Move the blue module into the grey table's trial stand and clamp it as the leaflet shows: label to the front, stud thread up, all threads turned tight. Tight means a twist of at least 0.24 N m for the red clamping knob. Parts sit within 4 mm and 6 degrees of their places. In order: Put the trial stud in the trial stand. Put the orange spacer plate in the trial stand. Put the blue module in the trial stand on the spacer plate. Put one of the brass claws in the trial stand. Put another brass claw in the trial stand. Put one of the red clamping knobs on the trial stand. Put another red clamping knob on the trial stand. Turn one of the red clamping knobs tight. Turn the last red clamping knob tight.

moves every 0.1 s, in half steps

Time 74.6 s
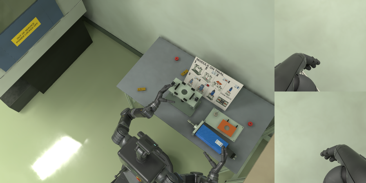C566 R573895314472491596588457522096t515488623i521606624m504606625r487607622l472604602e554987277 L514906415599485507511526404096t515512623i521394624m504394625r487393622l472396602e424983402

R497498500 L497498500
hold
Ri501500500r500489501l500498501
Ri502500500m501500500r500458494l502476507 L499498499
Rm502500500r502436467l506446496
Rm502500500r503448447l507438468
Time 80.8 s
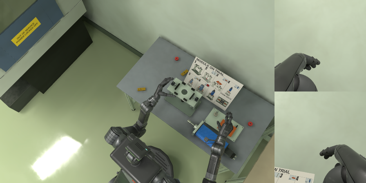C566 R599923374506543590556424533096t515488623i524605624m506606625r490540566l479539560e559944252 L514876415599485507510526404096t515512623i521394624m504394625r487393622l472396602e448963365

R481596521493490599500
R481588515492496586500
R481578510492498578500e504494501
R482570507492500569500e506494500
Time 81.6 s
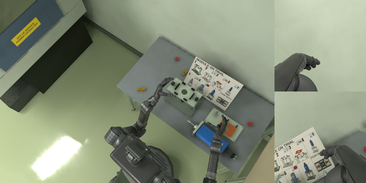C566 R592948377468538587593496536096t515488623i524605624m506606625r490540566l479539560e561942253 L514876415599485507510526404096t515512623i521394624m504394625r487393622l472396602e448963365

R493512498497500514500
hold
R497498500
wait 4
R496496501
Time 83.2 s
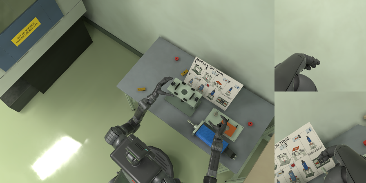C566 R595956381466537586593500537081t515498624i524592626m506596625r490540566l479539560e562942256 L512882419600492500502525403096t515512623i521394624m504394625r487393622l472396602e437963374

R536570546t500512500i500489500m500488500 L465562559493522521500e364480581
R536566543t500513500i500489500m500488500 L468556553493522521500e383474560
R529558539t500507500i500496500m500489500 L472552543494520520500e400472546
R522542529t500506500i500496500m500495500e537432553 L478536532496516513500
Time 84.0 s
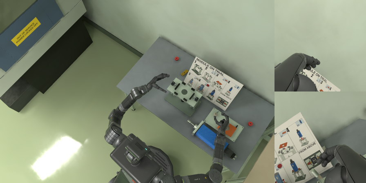C566 R605973392466537587593500536048t515516624i524578625m506579625r490540566l479539559e571924275 L504899433598509480479517404096t515512623i521394624m504394625r487393622l472396602e404956391

R510522513t500498500i500501500m500500501r500500501l500500501 L488522517497506508500
R511522514i500501500 L490528518497508508500
R514524514 L485552528497510508500
R514526514 L484580538497514511500e458488499
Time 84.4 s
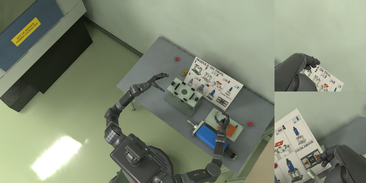C566 R607978395466537586593500536049t515515624i524579625m506579626r490540566l479539560e570922283 L502907437595514474472513405096t515512623i521394624m504394625r487393622l472396602e398952393

R510516510 L482602542497514511500e462494492
L485608539497514511500e476500490
L488610537497512508500e487504490
L490610535497510508500
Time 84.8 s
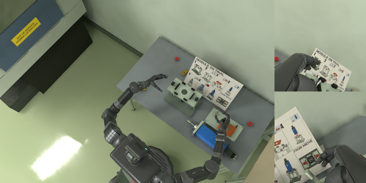C566 R608979396466538586593500536050t515514624i524579625m506579626r490540567l479539560e569923288 L499928445592520465463509408096t515512623i521394624m504394625r487393622l472396602e392952391

L492612535500510508500
L494610534500510508500
L501610533500510508500
L511608531
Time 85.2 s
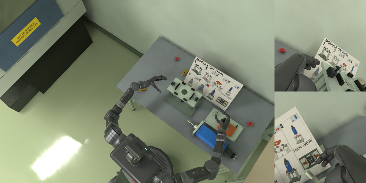C566 R608979396466538586593500536050t515514624i524579625m506579626r490540567l479539560e569923288 L499950452588524459456506410096t515512623i521394624m504394625r487393622l472396602e397955389

R499498499 L522604526
L529596522
L525572515
L520548509501498501500
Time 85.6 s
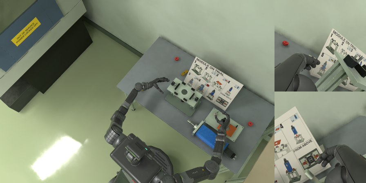C566 R608980396466538586593500536050t515514624i524579625m506579626r490540567l479539560e569923288 L504968456588524458456506410096t515512623i521394624m504394625r487393622l472396602e409958388

L508524503
hold
hold
hold
hold
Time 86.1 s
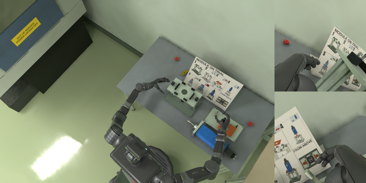C566 R608979396466538586593500536050t515514624i524579625m506579626r490540567l479539560e569923288 L505970456588525459456506410096t515512623i521394624m504394625r487393622l472396602e411958388

hold
hold
R500498497 L499496499
hold
L499496499
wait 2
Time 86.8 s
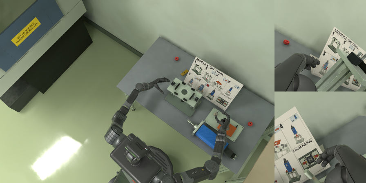C566 R609980396466538586593500536050t515514624i524579625m506579626r490540567l479539560e569923288 L505970456588525459456506410096t515512623i521394624m504394625r487393622l472396602e411958388

R497496506t500505500i500495500m500494499
R496496513
R493500524i500495500
R491502528t500504500i500496500m500495500
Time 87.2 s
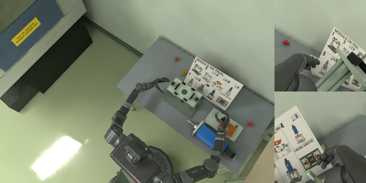C566 R608980399466538586593500536040t515519624i524574625m506574625r490540567l479539560e568923290 L504970456588525459457506410096t515512623i521394624m504394625r487393622l472396602e411958388

R490502527i500496500
R493502518t500503500i500496500m500496500
Rt500503500i500496500m500496500
Rt500503500i500496500m500496500
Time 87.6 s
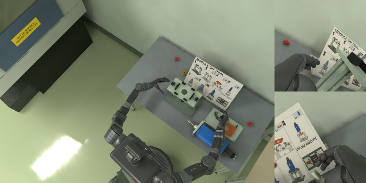C566 R607981402466538586593500536031t515522624i524569625m506568625r490540567l479539560e566924295 L504970456588525459457506410096t515512623i521394624m504394625r487393622l472396602e411958388

Rt500503500i500496500m500496500
Rt500503500i500496500m500496500
Rt500503500i500496500m500496500
Rt499504500i500496500m500496500
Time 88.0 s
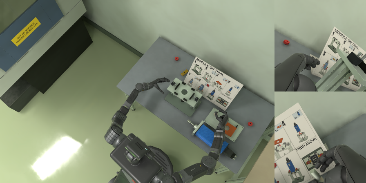C566 R607981402466538586593500536023t516526624i524564625m506563625r490540567l479539560e566924295 L504970456588525459457506410096t515512623i521394624m504394625r487393622l472396602e411958388

Ri500496500m500496500
Rt500504500i500496500m500496500
Rt500504500i500495500m500496500
Rt500504500i500495500m500495500
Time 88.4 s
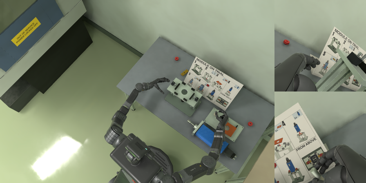C566 R607981402466538586593500536013t515530624i524559625m506559625r490540567l479539560e566924295 L504970456588525459457506410096t515512623i521394624m504394625r487393622l472396602e411958388

Rt500504500i500495500m500495500
Rt500499500i500495500m500495500
Rt500502499i500499499m500499499l500500499
Rt501509498i499498499m500498498r500500498l500500498
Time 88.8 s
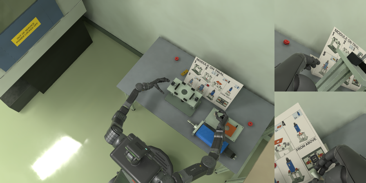C566 R607981402466538586593500536011t515529624i524555625m506555625r490540566l479539560e566924295 L504970456588525459457506410096t515512623i521394624m504394625r487393622l472396602e411958388

Rt501516496i499497498m500497497r500500497l501500497
R499494499t501516496i499495498m500495498
R499488499i499492497m500493497r500500497l501501497
R499480499t501513496r500500497
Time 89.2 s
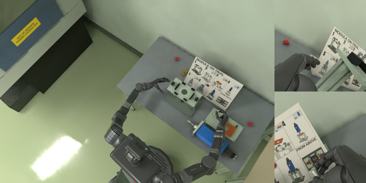C566 R607980402467538586593500536009t515533624i524557625m506556625r490540563l479539556e566924295 L504970456588525459457506410096t515512623i521394624m504394625r487393622l472396602e411958388

R499470499l501500498
R499462499r500500497l500500498
R500454497
R502450493r500500497l500500498
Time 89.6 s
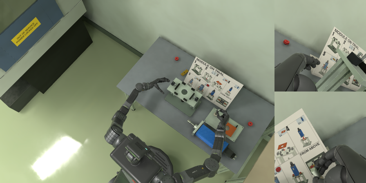C566 R607973402467538586593500536008t515533624i524556625m507556625r490540560l479540554e569921291 L504970456588525459456506410096t515512623i521394624m504394625r487393622l472396602e411958388

R512448483501498501500
R526442466504496501500t502513496r500501498l500501498
R543440450507494504500
R556440434508492506500
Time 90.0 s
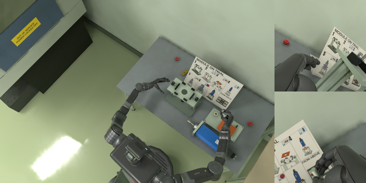C566 R613963396464535587592501538008t515533624i524556625m507556625r490541558l479541552e573913285 L504970456588525459456506410096t515512623i521394624m504394625r487393622l472396602e411958388

R566440428507490507500r499501499l500501499
R568442426507490507500
R565444429507490507500
R555452439506492506500r500501499
